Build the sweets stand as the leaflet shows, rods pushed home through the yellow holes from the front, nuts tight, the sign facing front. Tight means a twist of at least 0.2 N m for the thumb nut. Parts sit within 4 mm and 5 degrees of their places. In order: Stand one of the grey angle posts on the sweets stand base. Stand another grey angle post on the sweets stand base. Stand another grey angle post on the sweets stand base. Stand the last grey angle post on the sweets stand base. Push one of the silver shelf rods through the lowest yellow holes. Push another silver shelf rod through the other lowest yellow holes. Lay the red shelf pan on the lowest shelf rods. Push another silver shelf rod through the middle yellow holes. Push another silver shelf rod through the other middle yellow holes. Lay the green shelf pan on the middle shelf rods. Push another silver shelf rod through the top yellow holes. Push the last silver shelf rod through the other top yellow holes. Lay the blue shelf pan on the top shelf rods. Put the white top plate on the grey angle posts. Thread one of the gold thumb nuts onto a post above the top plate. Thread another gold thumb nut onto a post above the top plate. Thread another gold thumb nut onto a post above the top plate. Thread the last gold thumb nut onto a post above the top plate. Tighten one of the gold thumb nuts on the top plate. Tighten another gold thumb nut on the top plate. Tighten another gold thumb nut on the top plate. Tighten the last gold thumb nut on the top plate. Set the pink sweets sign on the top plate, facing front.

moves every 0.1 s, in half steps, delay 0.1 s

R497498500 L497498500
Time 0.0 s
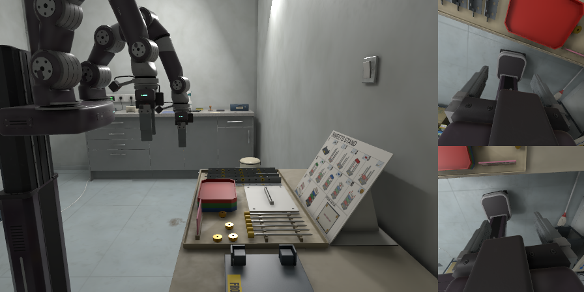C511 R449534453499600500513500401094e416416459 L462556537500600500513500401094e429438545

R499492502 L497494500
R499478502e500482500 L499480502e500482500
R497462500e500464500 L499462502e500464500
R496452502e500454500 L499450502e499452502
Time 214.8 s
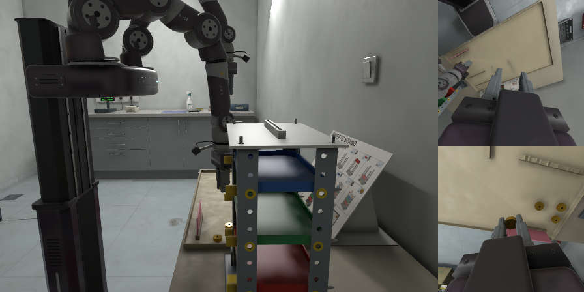C511 R502578482500600501538501408024e487453473 L507508556500600500558500581039e467395543

R526368493499478502500
R529370493499476502500
R529370493499470502500
R529368493499462502500
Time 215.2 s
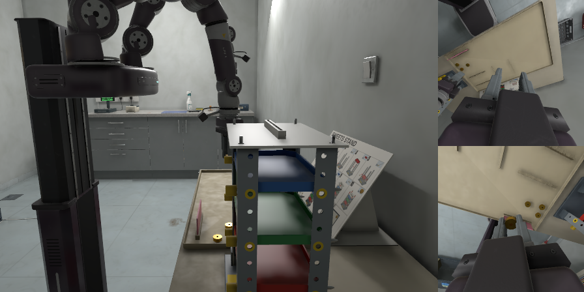C511 R508551481500600501554501416024e484429468 L507508556500600500558500581039e467395543

R530368492499454502500
R530368492497442500500
R531372487498432499500
R535390461500422500500
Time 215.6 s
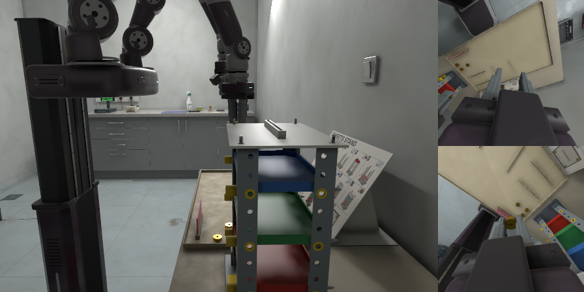C511 R515524480500600500583500445024e477411461 L507508556500600500558500581039e467395543

R540414430500418500500
R545452397497426500500
R543482377497436500500
R542498368498440499500
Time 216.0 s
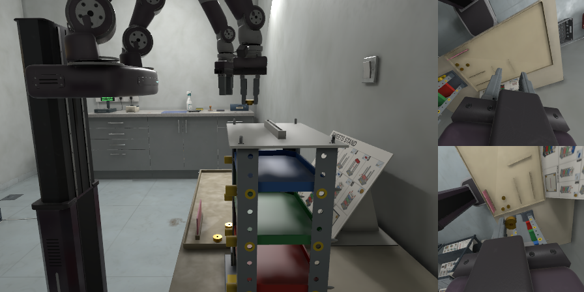C511 R524513461499600501600501495024e477405449 L507508556500600500558500581039e467395543

R542502368498440496500
R539502371497442497500
R536500379497446497500
R529500399497454497500
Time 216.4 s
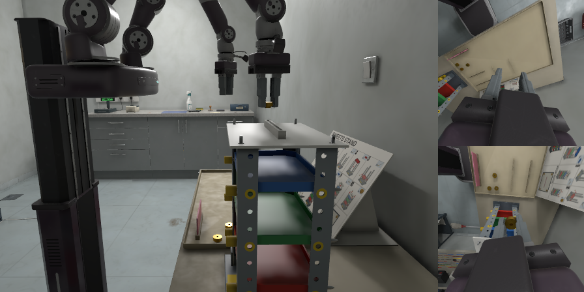C511 R532513435499600501593500536024e482408435 L507508556500600500558500581039e467394543

R521500424497466497500
R512498458498482499500
R503498484
R498498496498498499500
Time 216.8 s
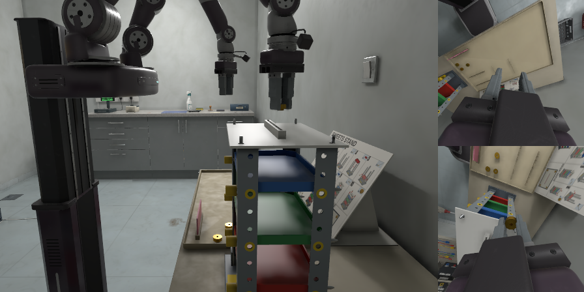C511 R536513425500600501587500550024e483410430 L507508556500600500558500581039e467394543

L497498500
R497498500
hold
hold
hold
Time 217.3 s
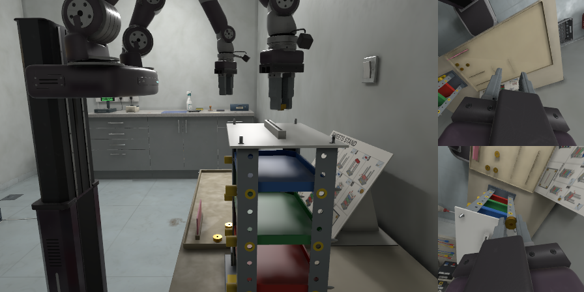C511 R536513425500600500586500550024e483410430 L507507556500600500558500581039e467394543

R515498473
R531500447
R532506446
R523512460
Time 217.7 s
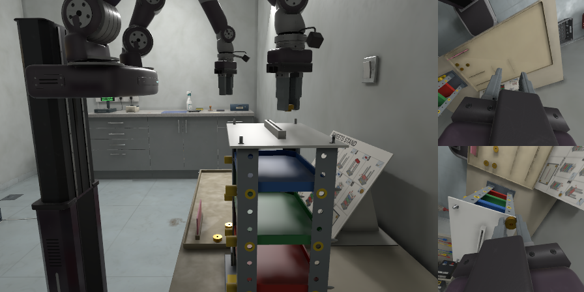C511 R541514417500600500586500550024e486414425 L507507556500600500558500581039e467394543

R509512479
R499506494
R496504502
R496504502
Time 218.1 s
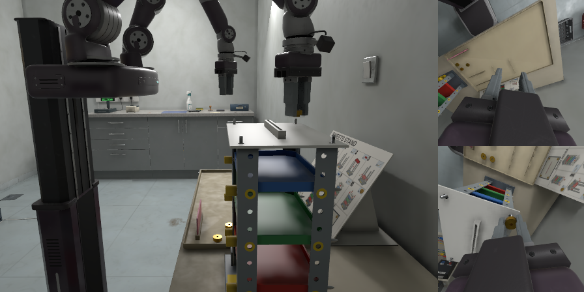C511 R542516414500600500586500550024e488416424 L507507556500600500558500581039e467394543

R497508500
R498510499
hold
hold
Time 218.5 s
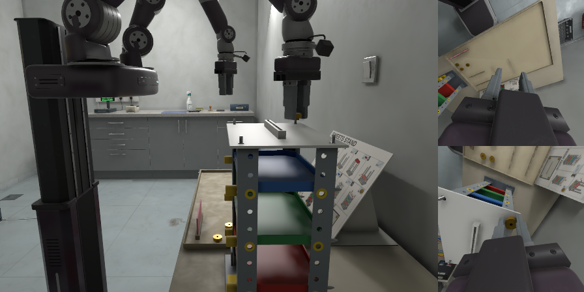C511 R542518414500600500586500550024e488417424 L507508556500600500558500581039e467394543

hold
hold
hold
R497498500
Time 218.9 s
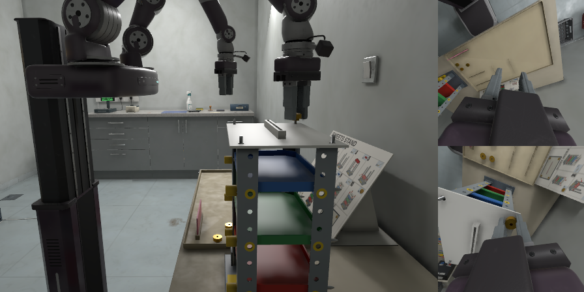C511 R542518415500600500586500550024e488417424 L507507556500600500558500581039e467394543

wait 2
R497502500
R497506500500500500515
hold
R497500500
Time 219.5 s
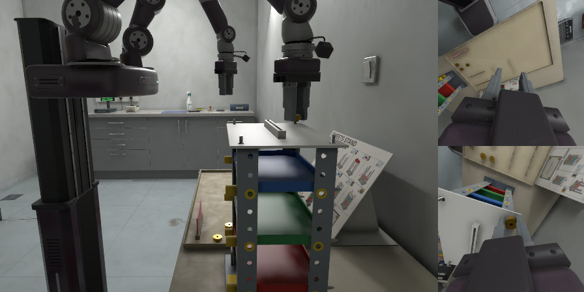C511 R542519415500600500586500550039e489417424 L507507556500600500558500581039e467394543

hold
R497496500
R497476500
R496454505500502500500
R484450528500516500500
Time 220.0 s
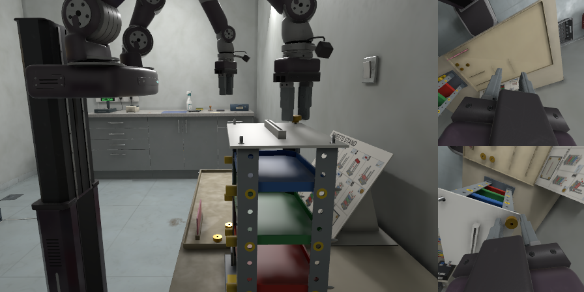C511 R542516415501600500587500550039e487415424 L507508556500600500558500581039e467394543

R470460561500534500500
R457476592502554501500
R449490614502566501500
R444498623502570501500
